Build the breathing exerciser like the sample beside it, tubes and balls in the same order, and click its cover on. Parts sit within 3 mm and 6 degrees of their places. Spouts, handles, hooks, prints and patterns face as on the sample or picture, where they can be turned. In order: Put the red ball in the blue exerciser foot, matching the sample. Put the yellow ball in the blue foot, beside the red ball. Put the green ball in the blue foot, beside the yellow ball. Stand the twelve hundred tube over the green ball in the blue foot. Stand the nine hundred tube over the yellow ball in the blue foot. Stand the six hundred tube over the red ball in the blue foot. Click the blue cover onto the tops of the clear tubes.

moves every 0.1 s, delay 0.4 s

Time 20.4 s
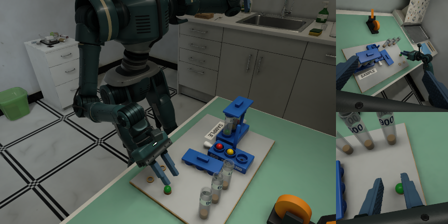C533 R500632362552575460439500421031e420614434 L557535477493552415408464486110e580553579

hold
hold
R501500500
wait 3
R501505500
R501510500
R500514500
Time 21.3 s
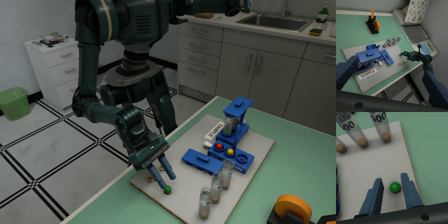C533 R498634361552575459438500421031e420614434 L557535477493552415408464486110e580553579

R500514500
R500512500
R500509500
R500505500
hold
hold
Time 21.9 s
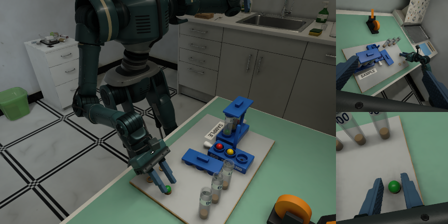C533 R499639361552575459438500421031e419615436 L557535477493552415408464486110e580553579

R499500500500500500487
hold
R500500500
hold
hold
